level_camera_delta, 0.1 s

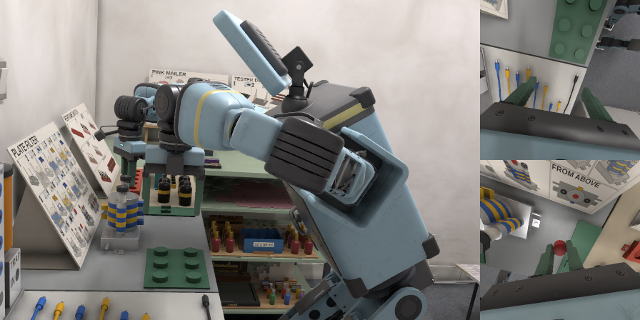R -290 367 1357, 0 100 1, -64 -1 77, 24. L -110 298 927, 0 100 0, 99 0 14, 88. Base. Camera 484, 2 20 98, 100 -9 0

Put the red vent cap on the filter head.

R505463464500482500492 L500500500 B500500500
